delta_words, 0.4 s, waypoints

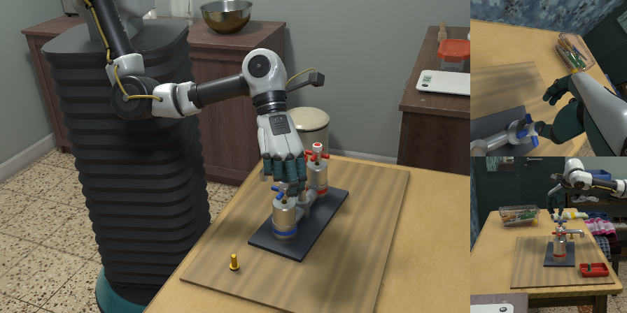R 71 509 770, 0 100 0, 22 0 -98, 36, tips 15 22 124, 24 73 125, 7 73 125, -10 40 66, -21 39 60. Base. Camera 682, -3 50 87, 100 7 0

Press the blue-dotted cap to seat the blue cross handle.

R left 2 down 20 tipleft 1 open 1t500499500i500501500m500499500r500500500l500500500 B500500500
